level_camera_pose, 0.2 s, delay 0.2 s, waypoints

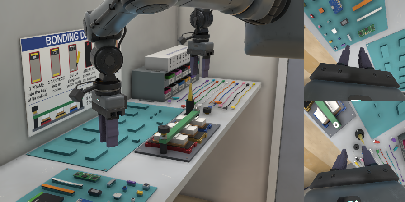R 185 306 1507, -1 100 -1, -66 0 75, 46. L -109 363 939, 0 100 0, -51 0 86, 30. Base. Camera 476, 0 27 96, 100 0 0
R546577627499600499434500575046 L473591485500600500449500586030 B500500500

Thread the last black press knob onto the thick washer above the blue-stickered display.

R556596636500600500409500542047
